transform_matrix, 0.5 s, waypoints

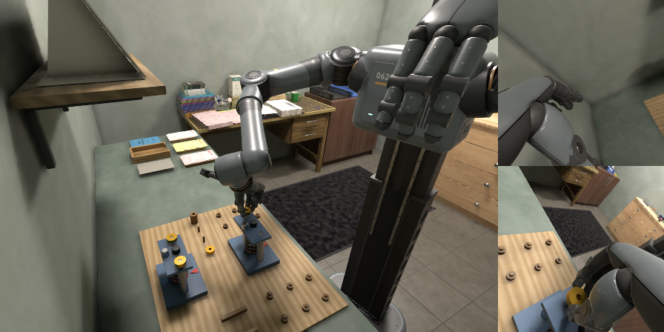R 484 -227 157, 1 0 -100, -95 -31 -1, 20, tips 17 26 123, 25 64 124, 6 62 124, -13 42 57. L 578 181 586, 0 0 -100, -100 -1 0, 96, tips 17 13 122, 29 -106 123, 6 -107 125, -18 -107 121. Base. Camera 917 281 674, -57 -66 -48, -76 65 1
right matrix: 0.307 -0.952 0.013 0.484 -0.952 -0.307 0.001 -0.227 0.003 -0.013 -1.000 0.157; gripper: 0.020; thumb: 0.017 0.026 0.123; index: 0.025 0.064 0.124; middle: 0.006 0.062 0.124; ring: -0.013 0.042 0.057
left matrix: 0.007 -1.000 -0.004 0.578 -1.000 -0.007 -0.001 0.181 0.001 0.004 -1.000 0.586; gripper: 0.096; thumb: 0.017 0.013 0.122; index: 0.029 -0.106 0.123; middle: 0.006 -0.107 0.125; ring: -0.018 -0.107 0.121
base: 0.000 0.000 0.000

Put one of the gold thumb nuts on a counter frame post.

right matrix: -0.333 -0.943 0.003 0.485 -0.943 0.333 0.001 -0.227 -0.002 -0.003 -1.000 0.152; gripper: 0.006; thumb: 0.018 0.043 0.119; index: 0.024 0.056 0.122; middle: 0.006 0.055 0.121; ring: -0.013 0.043 0.057
left matrix: 0.007 -1.000 -0.005 0.579 -1.000 -0.007 -0.001 0.180 0.001 0.005 -1.000 0.586
